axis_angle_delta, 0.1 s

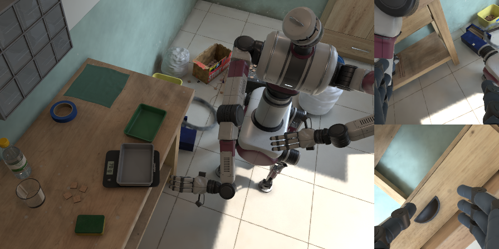R 721 -348 32, 7 -98 -19, 69 -9 72, 59, tips 0 -39 145, 23 37 147, 0 38 146, -23 39 147. L 464 32 217, -7 -80 -60, -83 38 -41, 126, tips 0 76 145, 23 -74 147, 0 -74 147, -23 -74 147. Camera 1375 -173 1301, -60 -14 -79, -32 94 8

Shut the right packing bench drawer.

done
